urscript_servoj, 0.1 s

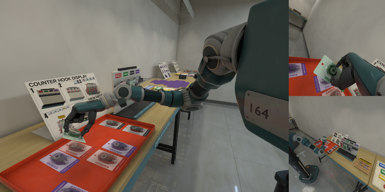R joints -20 49 20 115 71 -36 -15, 492 -335 129, 45 20 -87, 85 20 48, 24, tips 15 20 124, 15 72 125, 7 45 63, -10 42 56, -22 42 51. Torso joints 713. Base. Camera 327 156 400, -17 -94 -28, -99 17 2
servoj([-0.3509, 0.8544, 0.3487, 2.0023, 1.2356, -0.6324, -0.2543])
rq_move(192)
set_thumb([0.015, 0.020, 0.124])
set_index([0.015, 0.072, 0.125])
set_middle([0.007, 0.045, 0.063])
set_ring([-0.010, 0.042, 0.056])
set_little([-0.022, 0.042, 0.051])
set_torso([0.713])
set_base([0.000, 0.000, 0.0000])

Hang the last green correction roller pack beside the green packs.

servoj([-0.5344, 0.6699, 0.5911, 2.0892, 1.2442, -0.5850, -0.1389])
rq_move(233)
set_thumb([0.016, 0.041, 0.119])
set_index([0.017, 0.052, 0.120])
set_ring([-0.010, 0.043, 0.056])
set_little([-0.022, 0.042, 0.050])
set_base([0.000, 0.000, -0.0006])
